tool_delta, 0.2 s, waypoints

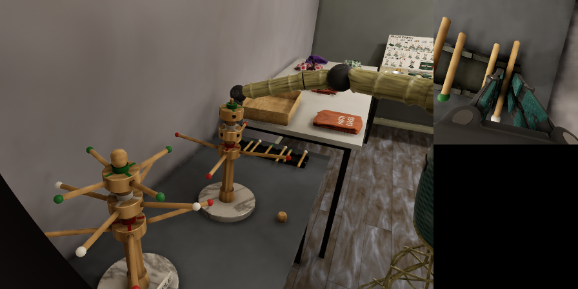R 85 720 1416, -14 95 -28, -89 0 46, 20. Camera 756, 1 47 88, 100 -2 0

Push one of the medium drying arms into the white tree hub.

R499500502500500500500
